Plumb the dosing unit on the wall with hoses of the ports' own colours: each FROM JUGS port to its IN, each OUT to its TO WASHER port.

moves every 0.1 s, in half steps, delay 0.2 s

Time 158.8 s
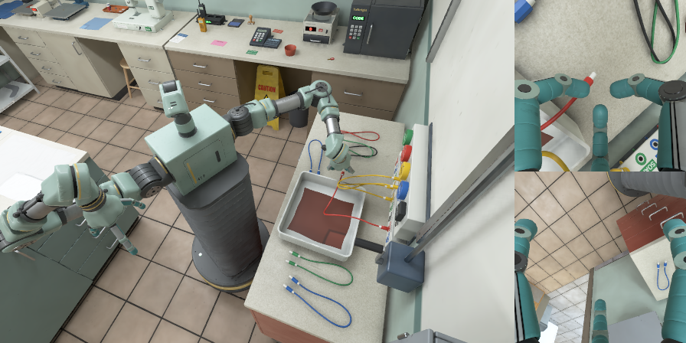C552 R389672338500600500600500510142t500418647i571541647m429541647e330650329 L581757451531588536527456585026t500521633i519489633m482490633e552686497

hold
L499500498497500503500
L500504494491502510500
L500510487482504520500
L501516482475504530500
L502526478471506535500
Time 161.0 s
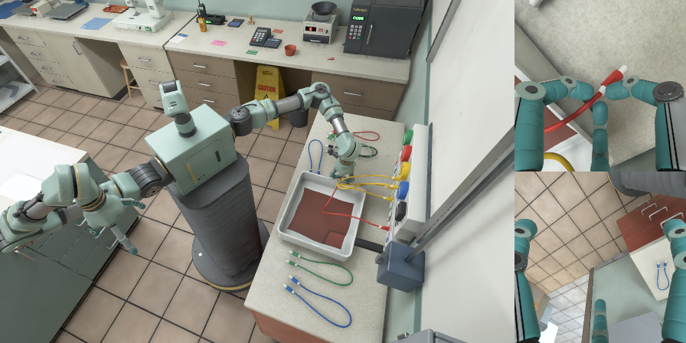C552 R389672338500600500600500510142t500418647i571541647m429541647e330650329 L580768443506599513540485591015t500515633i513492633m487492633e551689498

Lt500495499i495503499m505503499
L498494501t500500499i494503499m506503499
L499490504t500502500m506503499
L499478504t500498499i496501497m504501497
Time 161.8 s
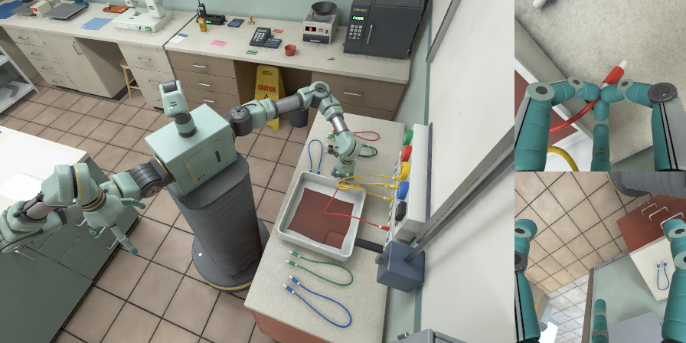C552 R389672338500600500600500510142t500418647i571541647m429541647e330650329 L580766444506599513540485591003t500509632i509496634m491497634e551689499

L499460504
hold
L499486502
hold
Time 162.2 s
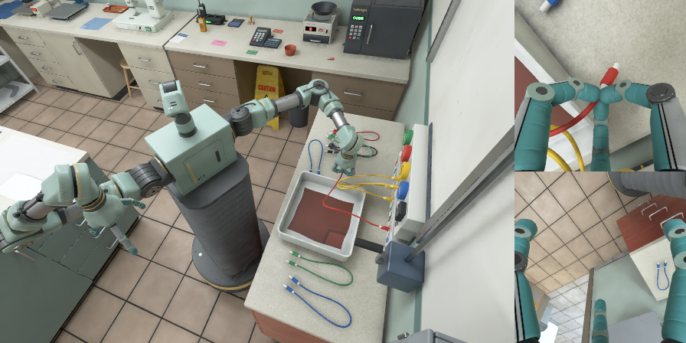C552 R389672338500600500600500510142t500418647i571541647m429541647e330649329 L580759444506599513540485591001t500508632i508496633m492496633e550687501

hold
hold
L490490505500502500500
L482480513
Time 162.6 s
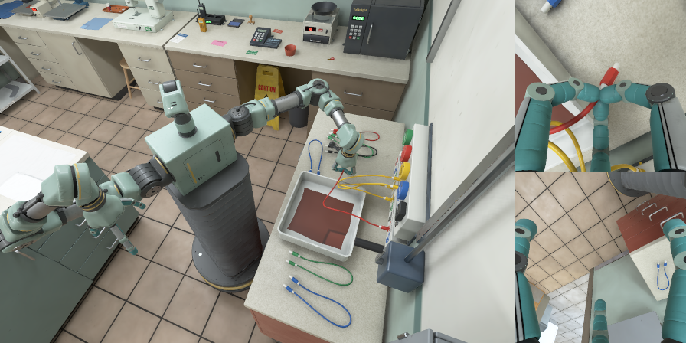C552 R389672338500600500600500510142t500418647i571541647m429541647e330650329 L580757444506599513540485591001t500508632i508496633m492496633e550687501

L468462524498506499500
L455444533498510499500
L443418538500518500500
L435398537500524500500
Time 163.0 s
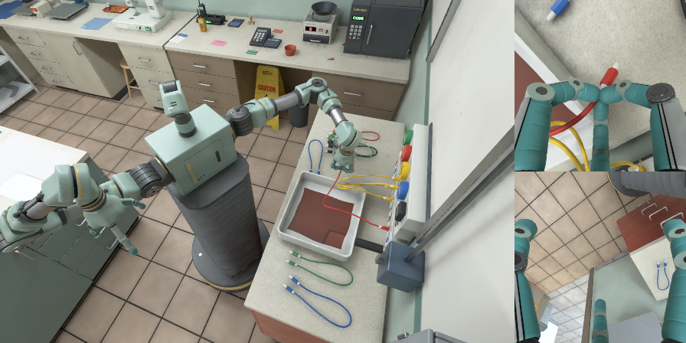C552 R389672338500600500600500510142t500418647i571541647m429541647e330650329 L578754446506599513541486590001t500508632i508496633m492496633e549687503

L436380525502532501500
L444372513503538503500
L464376494509546505500
L485390479515554506500e522454452
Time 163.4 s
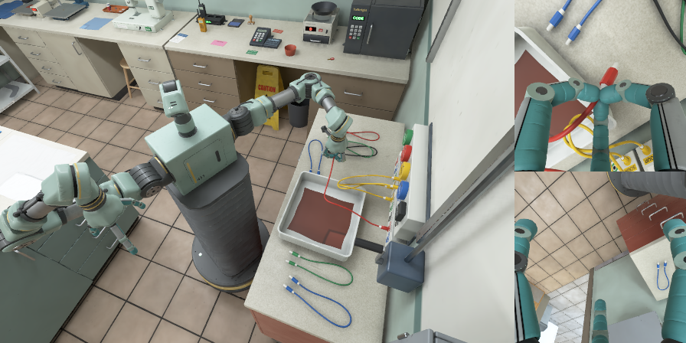C552 R389672338500600500600500510142t500418647i571541647m429541647e330650329 L568738452508599512553486584001t500508632i508496633m492496633e544686512

L510414465524564509500
L530438461535570510500e537428411
L547464460545576511500e537424396
L560482459552580507500e532426391
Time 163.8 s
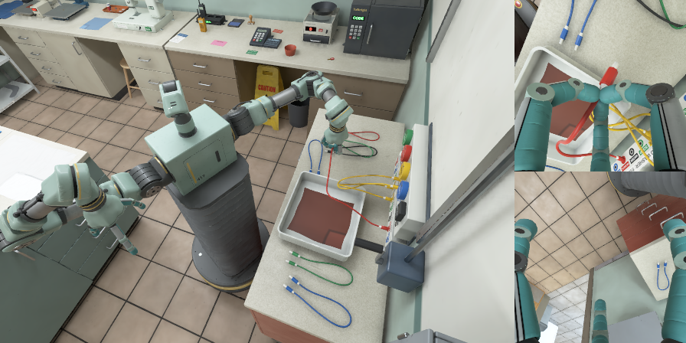C552 R389672338500600500600500510142t500418647i571541647m429541647e330650329 L566722448509598518576482562001t500508632i508496633m492496633e547680507

L568494460558582502500e526428385
L570500460560584495500e521448392
L569504462558584488500e516466403
L568508466556586481500
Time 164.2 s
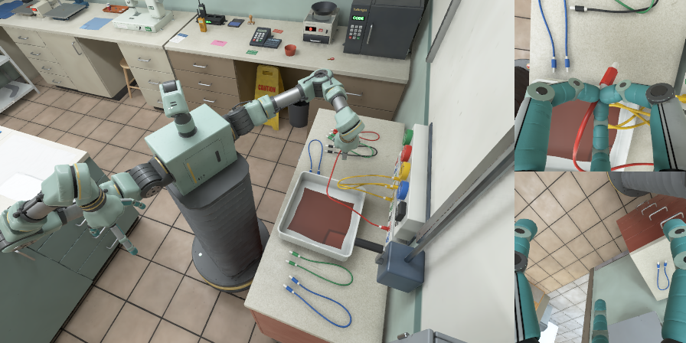C552 R389672338500600500600500510142t500418647i571541647m429541647e330649329 L575719443515592537594475524001t500508632i508496633m492496633e552668491

L568516468553586474500
L565522469551586469500
L565526471546584463500e514566494
L564528473541582460500e510578515
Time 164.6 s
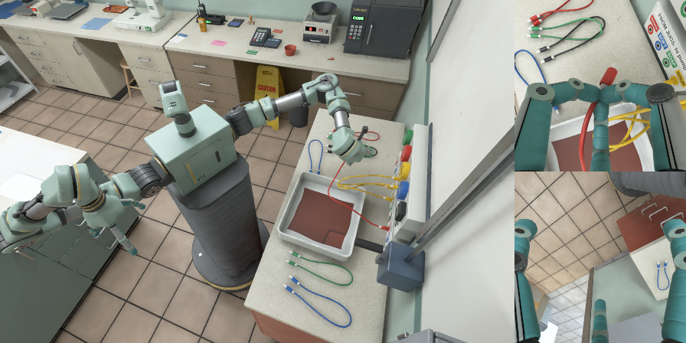C552 R389672338500600500600500510142t500418647i571541647m429541647e330650329 L589720437548572550587467464001t500508632i508496633m492496633e555666478

L564528475533576458500
L561528476526570460500
L561526478518558466500
L558522480514546473500
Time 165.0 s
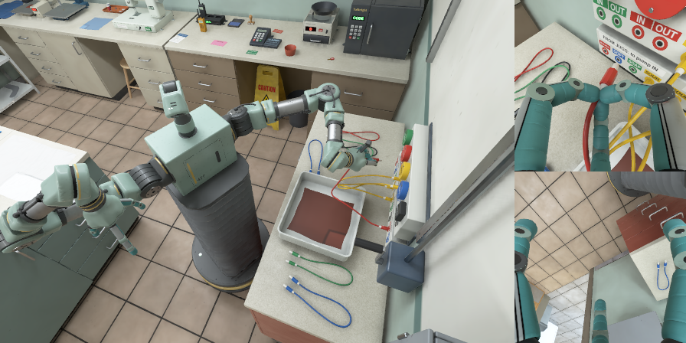C552 R389672338500600500600500510142t500418647i571541647m429541647e330650329 L600725432580548535555465424001t500508632i508496633m492496633e557677478

L551518482508532479500
L542514483506520487500
L531508488
L521502494
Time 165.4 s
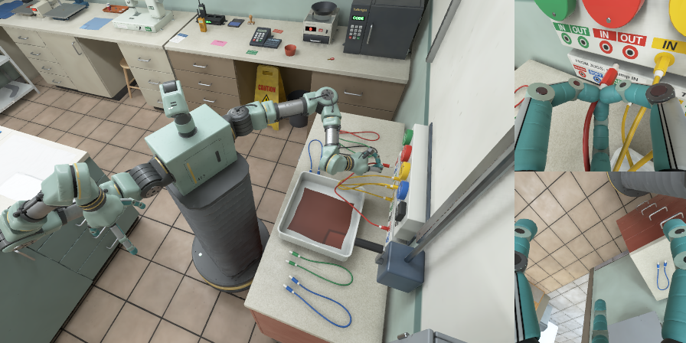C552 R389672338500600500600500510142t500418647i571541647m429541647e330650329 L610728428593533518529466411001t500508632i508496633m492496633e556686484

L511500497
hold
hold
hold
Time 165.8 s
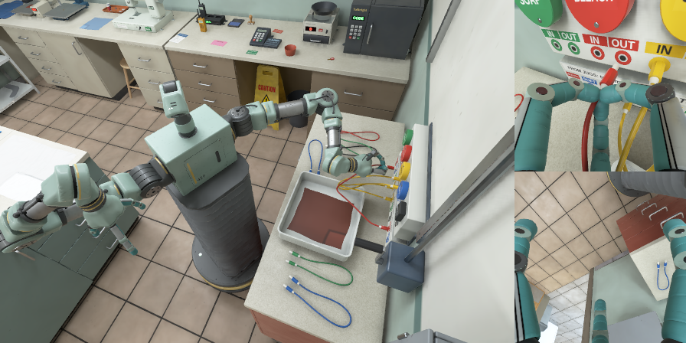C552 R389672338500600500600500510142t500418647i571541647m429541647e330650329 L614729426594531515526467409001t500508632i508496633m492496633e556687484

L501496498
L504494495
L509494492
L513492491
L515494492
